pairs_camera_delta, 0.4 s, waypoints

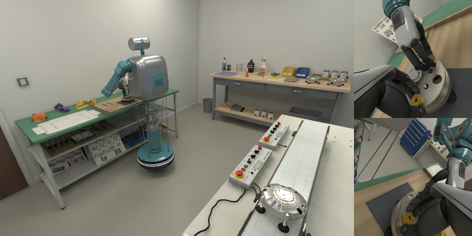R -568 -310 2322, 4 91 41, -44 39 -81, 26, tips 15 26 124, 24 67 126, 6 67 126. L -641 -273 2248, 5 91 40, 17 39 -91, 25, tips 16 -27 125, 24 -67 126, 7 -66 125. Base. Camera 739, -4 -91 -41

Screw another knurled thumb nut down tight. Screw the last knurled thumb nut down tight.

R: position x=+1 y=+0 z=+0 rotation rx=-2.0 ry=-35.8 rz=-16.1 grip=-7 thumb thumb_x=+0 thumb_y=+1 thumb_z=+0 index index_x=+0 index_y=-3 index_z=+0 middle middle_x=+0 middle_y=-9 middle_z=+0 | L: position x=-1 y=+0 z=+0 rotation rx=-1.7 ry=-36.3 rz=-16.0 grip=-20 thumb thumb_x=+0 thumb_y=-2 thumb_z=+0 index index_x=+0 index_y=+6 index_z=+0 middle middle_x=+0 middle_y=+8 middle_z=+0
